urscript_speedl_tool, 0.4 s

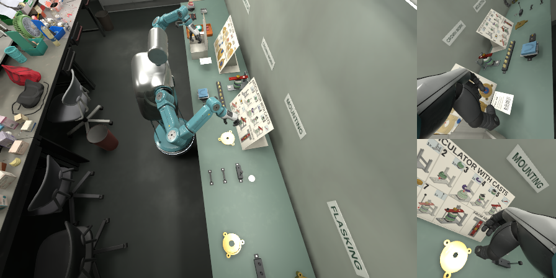R 108 956 582, 0 100 1, 99 0 -14, 35, tips 15 21 124, 24 72 125, 6 72 125. L -134 925 1338, 0 100 0, -86 0 51, 24, tips 16 -20 106, 16 -74 107, 6 -43 74. Base. Camera 1168, -3 90 44, 100 3 0

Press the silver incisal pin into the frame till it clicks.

speedl(in_tool([0.000, 0.000, 0.000, 0.00, 0.00, 0.00]), a=5) # right
rq_move(162) # right
set_thumb([0.000, 0.000, 0.000]) # right
set_index([0.000, 0.000, 0.000]) # right
set_middle([0.000, 0.000, 0.000]) # right
speedl(in_tool([0.000, 0.000, 0.000, 0.00, 0.00, 0.00]), a=5) # left
rq_move(191) # left
set_thumb([0.000, 0.000, 0.000]) # left
set_index([0.000, 0.000, 0.000]) # left
set_middle([0.000, 0.000, 0.000]) # left
set_base([-0.040, -0.147, -0.297])
